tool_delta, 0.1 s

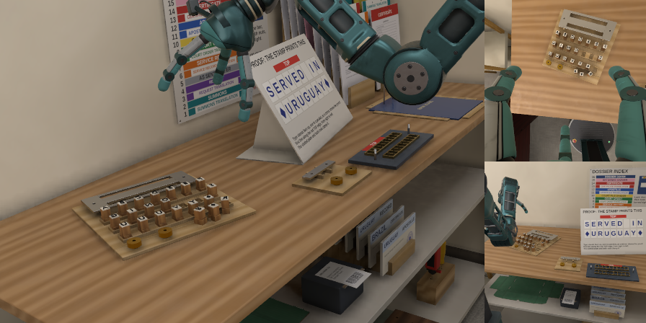R -77 230 1023, -40 91 13, 86 32 39, 148, tips 0 -84 153, 73 42 153, -73 42 153. Base. Camera 519, -3 34 94, 100 8 0

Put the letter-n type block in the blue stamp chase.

R503499504500499500500t500500500i500500500m500500500 B550499484
